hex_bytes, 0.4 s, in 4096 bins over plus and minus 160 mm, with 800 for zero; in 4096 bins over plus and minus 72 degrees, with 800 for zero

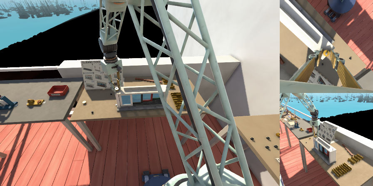R -189 566 655, 0 100 0, -75 0 -66, 38. Base. Camera 783, 0 69 72, 100 0 0

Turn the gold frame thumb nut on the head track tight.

7FB8057FF8008024B1C93800800800
